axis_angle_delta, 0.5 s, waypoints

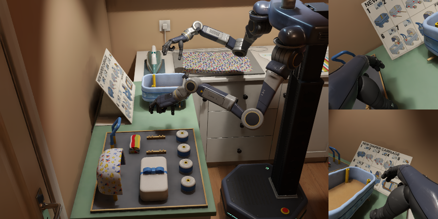R 545 -313 221, 28 53 -80, 89 17 42, 79, tips 15 0 125, 24 94 126, 6 94 125, -10 40 67, -22 39 60. L 615 104 101, 17 -22 -96, -98 1 -18, 89, tips 15 6 124, 24 -97 125, 6 -98 125, -10 -40 66, -21 -39 59. Base. Camera 603 1476 973, 0 -85 -53, -100 2 -3

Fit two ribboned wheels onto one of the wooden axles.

right position: -3.4 15.6 1.0; rotation: -0.70 -0.55 0.46 32.6; gripper: 8.0; thumb: 0.0 0.0 0.0; index: 0.0 0.0 0.0; middle: 0.0 0.0 0.0; ring: 0.0 0.0 0.0; little: 0.1 0.0 -0.1
left position: -4.9 17.2 2.6; rotation: 0.86 -0.14 -0.49 25.0; gripper: 7.9; thumb: 0.0 -0.5 0.0; index: 0.0 0.3 0.0; middle: 0.0 0.4 0.0; ring: 0.0 -0.1 0.0; little: 0.0 -0.1 -0.1
base: 0.0 0.0 0.0
